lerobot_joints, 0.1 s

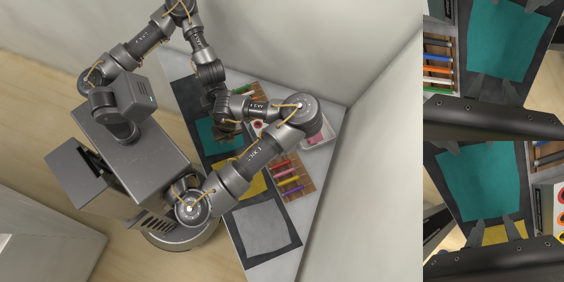R joints 105 7 -107 136 -69 0 150, 334 -83 899, 0 0 -100, 92 -39 0, 40. L joints 104 4 -106 121 -70 4 93, 385 41 899, 0 0 -100, -92 39 0, 40. Torso joints 693. Base. Camera 67 -393 1969, 19 30 -93, 76 -65 -6
{"right_j1.pos": 105.5, "right_j2.pos": 6.5, "right_j3.pos": -107.2, "right_j4.pos": 135.9, "right_j5.pos": -68.5, "right_j6.pos": -0.2, "right_j7.pos": 149.7, "right_grip.pos": 36, "left_j1.pos": 104.2, "left_j2.pos": 3.8, "left_j3.pos": -106.3, "left_j4.pos": 120.9, "left_j5.pos": -69.8, "left_j6.pos": 4.3, "left_j7.pos": 93.0, "left_grip.pos": 36, "t1.pos": 692.9, "forward.pos": 0.0, "left.pos": 0.0, "turn_left.pos": 0.0}

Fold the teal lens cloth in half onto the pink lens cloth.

{"right_j1.pos": 102.8, "right_j2.pos": 5.4, "right_j3.pos": -109.1, "right_j4.pos": 135.9, "right_j5.pos": -68.5, "right_j6.pos": -3.6, "right_j7.pos": 150.7, "right_grip.pos": 36, "left_j1.pos": 101.7, "left_j2.pos": 3.0, "left_j3.pos": -107.8, "left_j4.pos": 120.5, "left_j5.pos": -69.5, "left_j6.pos": 1.7, "left_j7.pos": 92.9, "left_grip.pos": 36, "t1.pos": 692.8, "forward.pos": 0.0, "left.pos": 0.0, "turn_left.pos": 0.0}
